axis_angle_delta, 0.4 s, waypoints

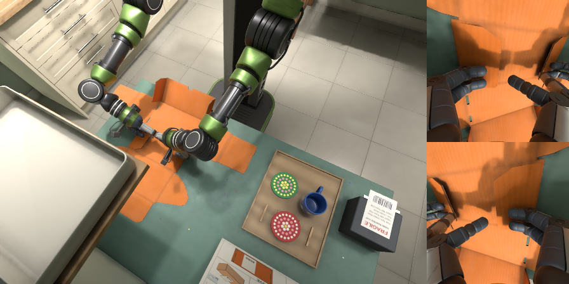R 590 -99 20, 0 34 -94, 0 -94 -34, 31, tips 0 -24 129, 12 24 131, -12 24 131. L 591 9 20, 0 -34 -94, 0 -94 34, 32, tips 0 24 129, 12 -25 131, -12 -25 131. Base. Camera 765 316 753, -33 -23 -91, -48 88 -5

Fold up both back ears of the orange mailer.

right position: 0.0 0.5 -0.8; rotation: 0.32 -0.90 -0.29 0.2; gripper: 3.1; thumb: 0.0 0.0 0.0; index: 0.0 0.0 0.1; middle: 0.0 -0.1 -0.1
left position: 0.0 -0.5 -0.9; rotation: -0.46 -0.71 0.54 0.1; gripper: 3.3; thumb: 0.0 -0.1 0.0; index: 0.0 0.0 0.0; middle: 0.0 0.0 0.0
base: 0.0 0.0 0.0
